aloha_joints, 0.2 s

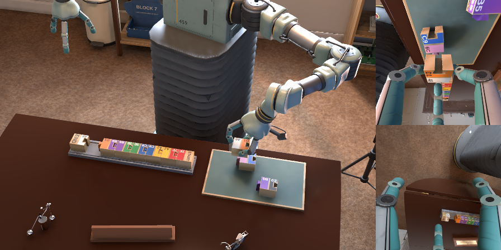R joints 106 60 -79 112 -127 142 91, 411 -320 268, 0 0 -100, 0 100 0, 142, tips 0 -82 147, 71 41 147, -71 41 147. L joints 83 78 -84 106 -98 87 45, 436 370 114, 12 -41 -91, 71 67 -21, 47, tips 0 34 146, 28 -17 146, -23 -14 145. Torso joints 264. Base. Camera 1451 795 1238, -62 -37 -69, -52 85 0
[1.453, 1.360, -1.459, 1.843, -1.713, 1.517, 0.793, 0.33, 0.000, 0.034, 0.146, 0.028, -0.017, 0.146, -0.023, -0.014, 0.145, 1.858, 1.046, -1.382, 1.950, -2.223, 2.470, 1.581, 1.00, 0.000, -0.082, 0.147, 0.071, 0.041, 0.147, -0.071, 0.041, 0.147, 0.264, 0.000, 0.000, 0.000]

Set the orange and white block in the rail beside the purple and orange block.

[1.432, 1.192, -1.429, 1.885, -1.756, 1.432, 1.049, 0.22, 0.000, 0.021, 0.143, 0.013, -0.004, 0.140, -0.012, -0.008, 0.140, 1.858, 1.047, -1.382, 1.950, -2.222, 2.470, 1.581, 1.00, 0.000, -0.082, 0.147, 0.071, 0.041, 0.147, -0.071, 0.041, 0.147, 0.264, 0.000, 0.000, -0.001]
